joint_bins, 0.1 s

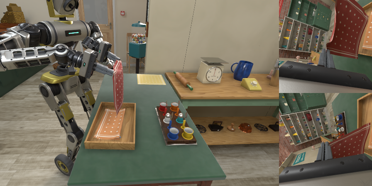R joints 59 69 -63 126 33 -36 -39, 523 -192 313, 85 41 -34, -31 -15 -94, 1. L joints 32 0 -61 128 -37 -106 -37, 425 4 308, 95 4 -32, -31 -15 -94, 2. Torso joints 429. Base. Camera 909 -694 543, -39 80 -46, 89 46 4

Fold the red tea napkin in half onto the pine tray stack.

127 136 127 127 132 136 125 0 126 121 125 122 122 130 128 1 128 128 128 128
